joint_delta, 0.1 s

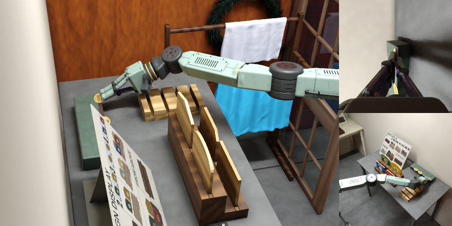R joints -15 89 104 34 -36 -49 10, 1123 102 63, 77 47 -42, -36 -22 -91, 0. Torso joints 614. Base. Camera 563 1281 1006, 22 -76 -62, -95 -30 2

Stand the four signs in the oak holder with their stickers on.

R483511506541500481485501 B500500500
